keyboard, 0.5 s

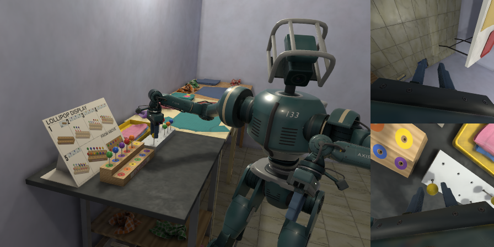R -126 567 1432, 1 100 0, -46 1 89, 40. L 322 478 668, -38 82 -42, -54 -57 -61, 28. Base. Camera 659, 2 33 94, 100 -7 0

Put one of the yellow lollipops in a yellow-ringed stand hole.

R> f13
